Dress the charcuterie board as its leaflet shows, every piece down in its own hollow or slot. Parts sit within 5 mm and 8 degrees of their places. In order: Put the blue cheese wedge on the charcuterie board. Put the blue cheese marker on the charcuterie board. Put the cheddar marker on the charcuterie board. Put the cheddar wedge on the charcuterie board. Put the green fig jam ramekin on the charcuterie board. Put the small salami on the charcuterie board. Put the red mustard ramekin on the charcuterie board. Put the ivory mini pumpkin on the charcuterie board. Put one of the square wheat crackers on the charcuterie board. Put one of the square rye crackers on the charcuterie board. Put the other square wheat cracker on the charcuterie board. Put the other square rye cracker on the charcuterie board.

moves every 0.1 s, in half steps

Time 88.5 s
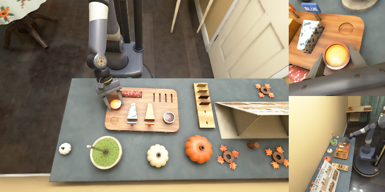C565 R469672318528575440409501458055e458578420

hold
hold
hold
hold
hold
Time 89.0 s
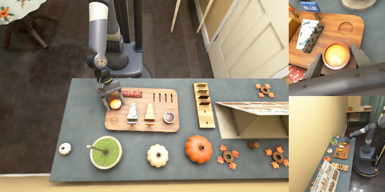C565 R469672318528576441409500458068e458578419

R500480500
R499460498
R490448495498504501500
R474446486500510500500
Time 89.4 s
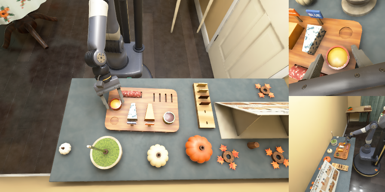C565 R468666318527576440409500459068e458578424

R447452470499518498500
R426466455499524498500
R414480443500528500500
R411490438501528502500
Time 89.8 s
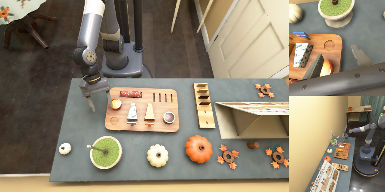C565 R454658309517575437403500474068e458578420

R411498436500526500500
R413502434498526501500
R414504436498524501500
R414506436498520501500
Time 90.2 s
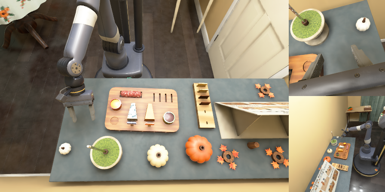C565 R435658295505575435400500493068e454579406

R416508435500518500500
R422510441500516500500
R434512449498514501500
R449516457498510501500
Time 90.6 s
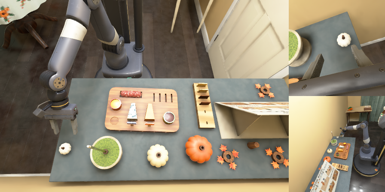C565 R419660282498576435400501504068e448582392

R468518468498508501500
R483518480498506501500
R495510492
hold
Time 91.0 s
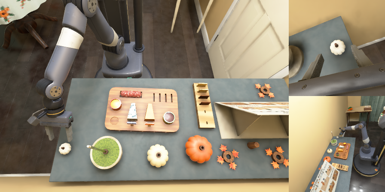C565 R414663277494575434400500509068e445585386

hold
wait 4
R499498503
hold
hold
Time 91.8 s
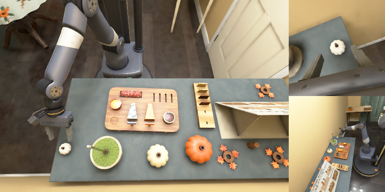C565 R414663277494575434400500509068e445584386

hold
R500512486
R501528471
R499544465503500501500
R498552471503502501495
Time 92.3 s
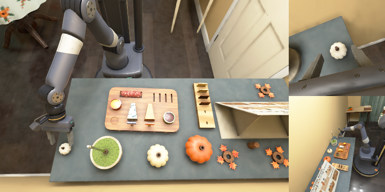C565 R414669272494576435400500509068e444587380

R498548478
R499536487499500498495
R500524493497500499494
R501518497498500501500
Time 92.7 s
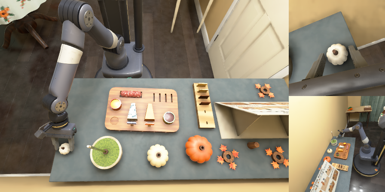C565 R413677268494576435400500509057e442591374

hold
R500502500
hold
R498498501500500500495
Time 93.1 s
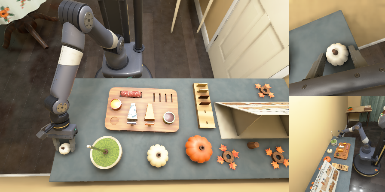C565 R414679268494576435400500509057e442591373

hold
R499498503500500500495
R501498502
R501498502500500500495
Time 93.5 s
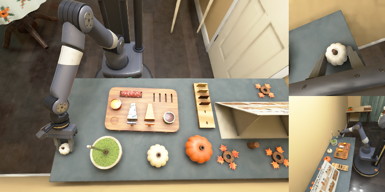C565 R413678268494576435400500509047e442591374

hold
R500498500500500500495
hold
R501500502500500500495
R499500503
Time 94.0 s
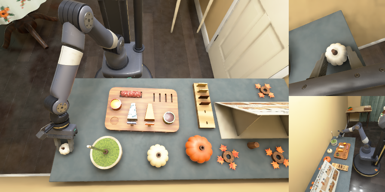C565 R414678268494576435400500509044e442591373

hold
hold
hold
R502482503
R509462506
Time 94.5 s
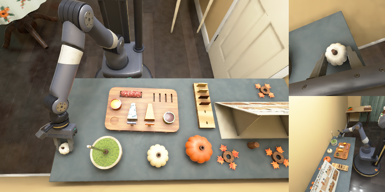C565 R414676268494576435400500509044e442591374

R526448519
R548448534
R565452546
R576460549
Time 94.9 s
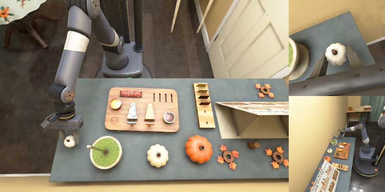C565 R425666276494576435400500509044e448585384

R582468550
R586474549
R587478547
R587482547
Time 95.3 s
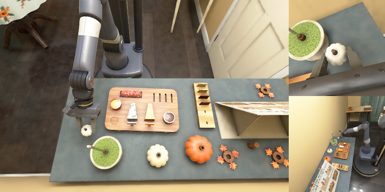C565 R443661286493576435400499510044e455580398

R589488547
R589492547
R580502544
R570512539499498498500
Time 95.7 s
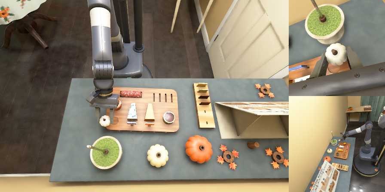C565 R461660296493575435400499509044e459578408

R552522529
R531528518
R513528509
R504522502
